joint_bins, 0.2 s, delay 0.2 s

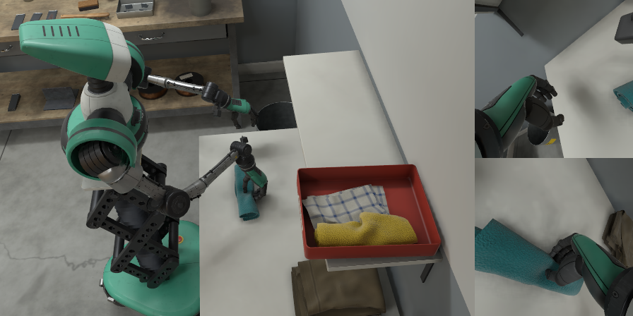R joints 31 4 -49 74 5 -89 48, 447 -26 807, -37 -14 -92, 93 -15 -35, 25, tips 15 25 124, 21 67 125, 4 64 125, -13 66 121, -28 67 109. L joints -1 45 -18 118 15 -57 39, 455 249 906, 14 0 -99, -99 0 -14, 43, tips 15 -18 124, 21 -76 125, 4 -76 125, -13 -76 121, -28 -78 109. Torso joints 367. Base. Camera 387 -1137 2241, 1 67 -74, 100 -8 -6

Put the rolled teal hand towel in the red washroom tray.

120 135 120 145 113 132 138 7 129 129 128 128 126 128 128 124 127 128 126 128 128 125 128 128 128 128 128 128 128 128 115 128 128 128 128 128 128 128 128 128 128 128 128 128 128 128 128 128 128 128
